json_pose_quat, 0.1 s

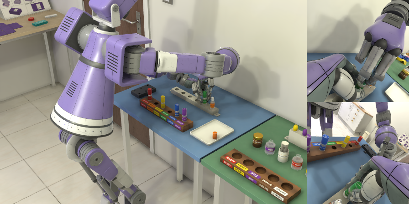R 502 -142 910, 0 -1 -100, -45 89 -1, 11, tips 14 35 124, 24 61 125, 6 62 125, -10 40 60. L 503 -137 869, -32 -78 -53, -92 38 0, 14, tips 14 -30 124, 23 -59 126, 6 -60 126, -10 -44 55. Base. Camera -742 -1316 1868, 53 68 -51, 78 -63 -3
{"right": {"position": [0.502, -0.142, 0.910], "rotation": [0.001, -0.231, 0.973, -0.004], "gripper": 0.011, "thumb": [0.014, 0.035, 0.124], "index": [0.024, 0.061, 0.125], "middle": [0.006, 0.062, 0.125], "ring": [-0.010, 0.040, 0.060]}, "left": {"position": [0.503, -0.137, 0.869], "rotation": [0.402, 0.487, -0.727, 0.268], "gripper": 0.014, "thumb": [0.014, -0.030, 0.124], "index": [0.023, -0.059, 0.126], "middle": [0.006, -0.060, 0.126], "ring": [-0.010, -0.044, 0.055]}, "base": [0.000, 0.000, 0.000]}

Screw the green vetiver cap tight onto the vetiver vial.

{"right": {"position": [0.501, -0.143, 0.909], "rotation": [0.000, 0.002, 1.000, -0.004], "gripper": 0.000, "thumb": [0.018, 0.058, 0.114], "index": [0.022, 0.049, 0.120], "middle": [0.005, 0.049, 0.119], "ring": [-0.010, 0.041, 0.058]}, "left": {"rotation": [0.403, 0.487, -0.727, 0.268], "gripper": 0.000, "thumb": [0.017, -0.042, 0.121], "index": [0.023, -0.054, 0.124], "middle": [0.006, -0.054, 0.123]}}
